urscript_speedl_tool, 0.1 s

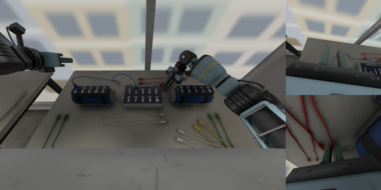R 151 481 416, -43 88 -20, 44 2 -90, 11. L -347 257 381, 7 59 81, 100 0 -9, 25. Base. Head 0 54. Camera 1304, 0 81 59, 100 0 0

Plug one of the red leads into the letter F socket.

speedl(in_tool([-0.057, 0.002, -0.198, -0.01, 0.68, 0.00]), a=5) # right
rq_move(255) # right
speedl(in_tool([0.000, 0.000, 0.000, 0.00, 0.00, 0.00]), a=5) # left
rq_move(198) # left
set_base([0.000, 0.000, 0.00])
set_head([0.00, 0.00])
